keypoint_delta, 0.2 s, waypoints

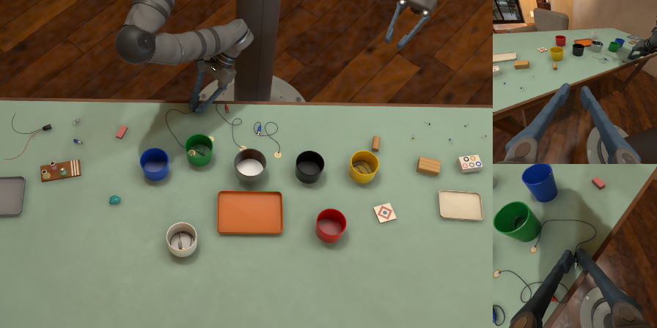R -101 1601 1055, -45 77 -45, -71 0 71, 9. L 483 1479 1219, -50 42 -76, -82 5 57, 23. Camera 2422, 3 88 47, 100 -3 0

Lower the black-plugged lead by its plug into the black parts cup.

R515463476502500499507500491 L500500500
